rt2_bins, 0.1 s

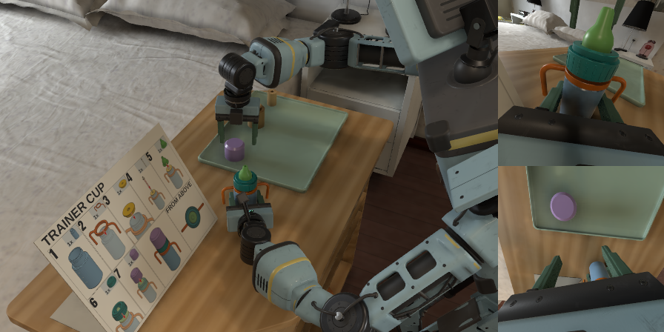R 605 -154 139, 0 0 -100, -100 -8 0, 76. L 564 -30 48, 28 -94 -18, -96 -29 0, 59. Base. Camera 383 963 996, 13 -76 -64, -99 -17 0

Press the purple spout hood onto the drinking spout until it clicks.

0 133 113 121 128 128 131 80 128 128 128 128 128 128 142 128 128 128
